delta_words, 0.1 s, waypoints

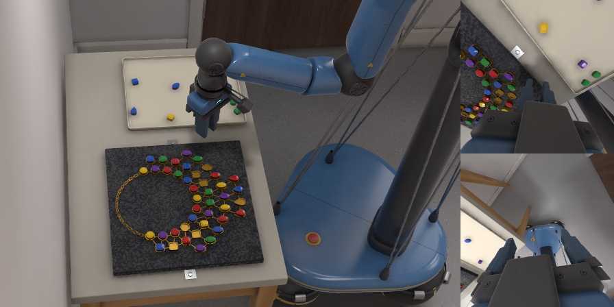R 83 1246 1546, 0 100 0, 44 0 90, 94. L 64 1330 1114, 0 100 -1, 67 1 74, 20. Base. Camera 1387, 7 79 62, 100 -9 0

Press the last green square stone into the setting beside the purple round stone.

R up 1 near 1 L right 55 down 1 away 59 cw 5 B500500500
